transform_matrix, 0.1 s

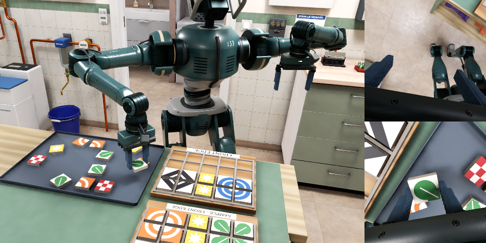R 424 -365 64, 0 -1 -100, 37 -93 1, 47. L 320 241 244, 0 1 -100, -22 -98 -1, 110. Base. Camera 1247 -456 640, -85 25 -46, 26 96 3
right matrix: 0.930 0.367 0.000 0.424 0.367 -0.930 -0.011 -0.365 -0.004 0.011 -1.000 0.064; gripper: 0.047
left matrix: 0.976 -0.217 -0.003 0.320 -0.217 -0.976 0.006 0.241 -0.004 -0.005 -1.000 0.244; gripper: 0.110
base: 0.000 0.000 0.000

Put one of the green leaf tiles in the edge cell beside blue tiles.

right matrix: 0.976 0.217 0.002 0.441 0.217 -0.976 -0.003 -0.302 0.001 0.004 -1.000 0.064; gripper: 0.038
left matrix: 0.976 -0.217 -0.003 0.319 -0.217 -0.976 0.005 0.241 -0.004 -0.004 -1.000 0.245
